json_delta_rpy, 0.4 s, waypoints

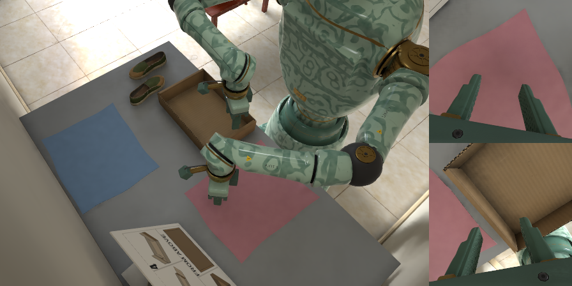R 455 -10 114, -1 -1 -100, -38 -92 1, 50. L 616 137 71, 0 0 -100, -68 -73 0, 50. Base. Camera 862 419 926, -33 -41 -85, -80 60 2

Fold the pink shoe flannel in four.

{"right": {"position": {"x": -20.0, "y": 117.3, "z": -33.5}, "rotation": {"roll": 0.7, "pitch": -0.3, "yaw": 15.6}}, "left": {"position": {"x": 7.6, "y": 25.0, "z": -11.8}, "rotation": {"roll": 0.0, "pitch": 0.1, "yaw": 26.8}}, "base": {"forward": 0.1, "left": 0.1, "turn_left": 0.0}}
